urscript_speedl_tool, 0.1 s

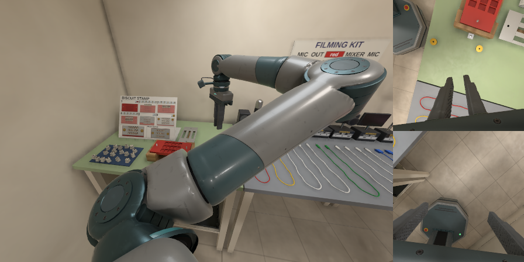R 444 270 56, 0 100 0, 50 0 -87, 128. L 102 298 555, 1 100 0, -30 0 95, 23. Base. Head 60 31. Camera 527, 0 51 86, 100 0 0

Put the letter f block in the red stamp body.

speedl(in_tool([0.000, 0.000, 0.000, 0.00, 0.00, 0.00]), a=5) # right
rq_move(0) # right
speedl(in_tool([0.249, 0.100, 0.079, 0.00, 0.02, 0.38]), a=5) # left
rq_move(210) # left
set_base([0.000, 0.000, 0.00])
set_head([0.00, 0.00])
